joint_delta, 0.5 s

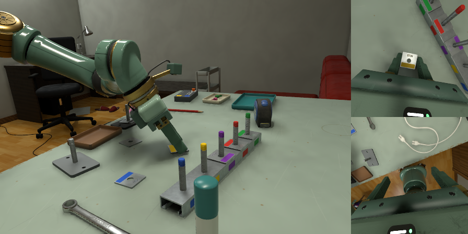R joints 131 19 -90 99 -104 115 -137, 473 -35 209, 0 0 -100, 0 -100 0, 110. L joints 70 36 -44 91 76 -131 -55, 652 341 15, 33 38 -87, 75 -66 0, 40. Torso joints 166. Camera 976 -63 241, -60 74 -31, 79 62 -6

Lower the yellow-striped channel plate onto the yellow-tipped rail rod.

R501501501501500500500500 L517499505501533467515489
